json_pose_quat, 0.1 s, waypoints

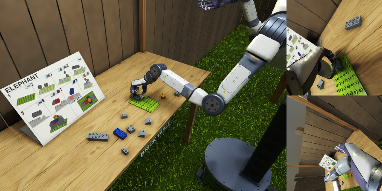R 498 -84 482, 16 98 7, 90 -12 -41, 96, tips 15 -12 123, 21 106 124, 4 106 125, -13 107 122, -28 104 102. L 576 429 29, -3 28 -96, -99 -15 -1, 25, tips 15 -27 124, 24 -67 125, 6 -67 125, -10 -43 56, -22 -41 51. Base. Camera -49 1059 735, 53 -58 -62, -73 -68 0
{"right": {"position": [0.498, -0.084, 0.482], "rotation": [0.579, -0.602, -0.322, -0.446], "gripper": 0.096, "thumb": [0.015, -0.012, 0.123], "index": [0.021, 0.106, 0.124], "middle": [0.004, 0.106, 0.125], "ring": [-0.013, 0.107, 0.122], "little": [-0.028, 0.104, 0.102]}, "left": {"position": [0.576, 0.429, 0.029], "rotation": [0.094, -0.751, 0.645, 0.103], "gripper": 0.025, "thumb": [0.015, -0.027, 0.124], "index": [0.024, -0.067, 0.125], "middle": [0.006, -0.067, 0.125], "ring": [-0.010, -0.043, 0.056], "little": [-0.022, -0.041, 0.051]}, "base": [0.000, 0.000, 0.000]}

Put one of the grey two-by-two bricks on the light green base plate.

{"right": {"position": [0.498, -0.083, 0.482]}, "left": {"position": [0.578, 0.430, 0.026], "rotation": [0.098, -0.751, 0.644, 0.109], "gripper": 0.012, "thumb": [0.018, -0.059, 0.111], "index": [0.022, -0.050, 0.119], "middle": [0.005, -0.050, 0.118], "ring": [-0.010, -0.042, 0.056], "little": [-0.021, -0.041, 0.051]}}
